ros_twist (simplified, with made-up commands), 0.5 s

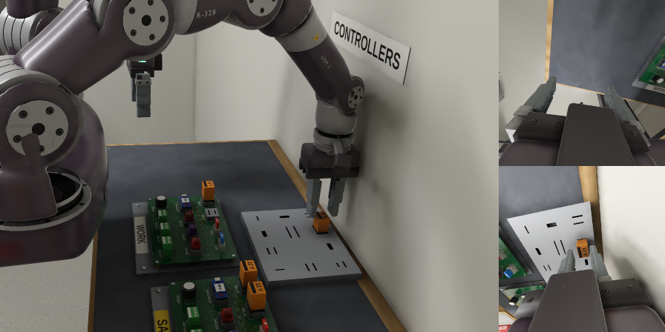R 529 -16 62, -1 -1 -100, 100 -8 -1, 31. L 245 357 146, 0 0 -100, 0 -100 0, 94. Base. Camera 126 -764 540, 29 85 -43, 95 -29 7

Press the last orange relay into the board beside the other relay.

right_twist: {linear: {x: 0.001, y: 0.001, z: -0.039}, angular: {x: 0.00, y: 0.00, z: 0.00}}
right_gripper: {position: 0.031}
left_twist: {linear: {x: 0.000, y: 0.000, z: 0.000}, angular: {x: 0.00, y: 0.00, z: 0.00}}
left_gripper: {position: 0.094}
cmd_vel: {linear: {x: 0.000, y: 0.000}, angular: {z: 0.000}}
